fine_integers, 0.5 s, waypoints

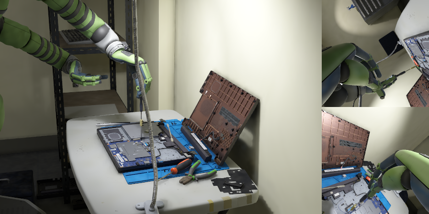R 648 -336 189, 14 -27 -95, 60 -74 30, 1, tips 16 33 147, 23 50 142, 5 49 141. L 544 -147 200, 78 -62 0, 62 78 1, 27, tips 15 -20 147, 23 -62 144, 6 -62 143. Camera 354 -1687 597, 25 92 -31, 97 -26 0
64846,-33592,18894,26742,9341,594,133,1606,3313,14675,2348,4967,14215,506,4926,14066,54434,-14740,20030,5308,15050,-5226,2731,1463,-1994,14676,2348,-6220,14402,575,-6231,14347

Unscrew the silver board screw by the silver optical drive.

64524,-33774,18265,24191,15055,1526,0,1666,4831,14534,2081,3855,13694,523,4089,13623,54470,-14728,20013,5307,15056,-5223,2723,1455,-2019,14675,2344,-6173,14399,573,-6238,14343
